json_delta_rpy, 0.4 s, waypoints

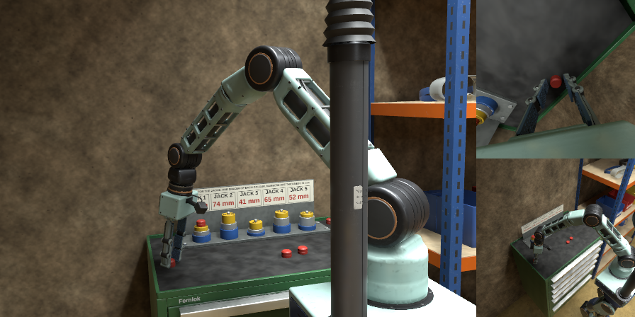R 514 345 28, 13 16 -98, -78 62 0, 40. Base. Camera -647 432 440, 96 -23 -13, -24 -97 -3

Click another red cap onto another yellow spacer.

{"arm": {"position": {"x": 0.1, "y": 0.0, "z": -0.2}, "grip": 0.12}, "base": {"forward": -0.2, "left": 0.0, "turn_left": 0.0}}
